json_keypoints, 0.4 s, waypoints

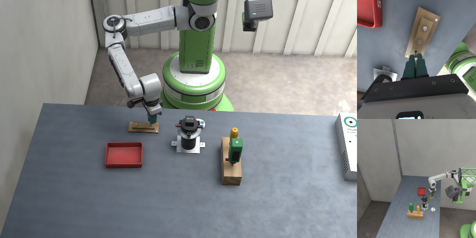R 685 -192 917, 0 0 -100, -87 -50 0, 8. Base. Camera 1807 -57 2344, -62 -1 -78, -4 100 2
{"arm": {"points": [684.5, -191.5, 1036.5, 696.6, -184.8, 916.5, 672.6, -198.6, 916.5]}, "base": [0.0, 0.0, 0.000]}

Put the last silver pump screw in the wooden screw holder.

{"arm": {"points": [684.0, -191.3, 1026.4, 693.1, -186.2, 906.5, 675.9, -196.4, 906.4]}, "base": [-0.1, -0.1, 0.000]}
